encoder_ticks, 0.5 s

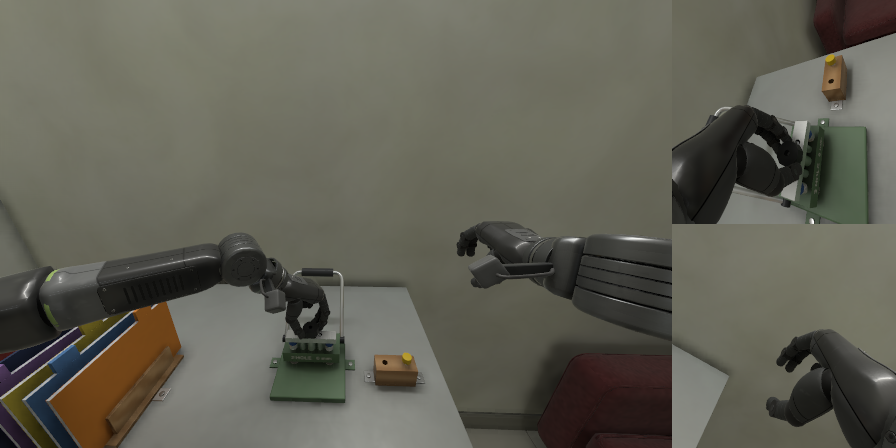R joints 149 61 -115 128 -130 66 -100, 542 -232 273, 56 -3 -83, 83 -2 56, 42, tips 15 18 124, 24 76 125, 6 75 125, -10 40 66, -21 39 60. L joints 117 38 -100 96 101 -51 3, 556 72 109, 0 0 -100, -57 82 0, 23, tips 20 -29 124, 23 -71 126, 5 -64 124, -10 -43 56, -22 -42 51. Torso joints 169. Base. Camera 189 2 487, 93 2 -36, 2 -100 0
3741,2738,740,3504,566,2803,907,42,15,18,124,24,76,125,6,75,125,-10,40,66,-21,39,60,3379,2479,905,3146,3193,1465,2079,23,20,-29,124,23,-71,126,5,-64,124,-10,-43,56,-22,-42,51,169,0,0,2048

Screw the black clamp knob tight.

3740,2738,740,3503,565,2802,907,42,15,18,124,24,76,125,6,76,125,-10,40,66,-21,39,60,3377,2475,909,3143,3205,1458,2069,31,20,-23,124,23,-76,126,5,-70,125,-10,-42,56,-21,-41,51,169,0,0,2048
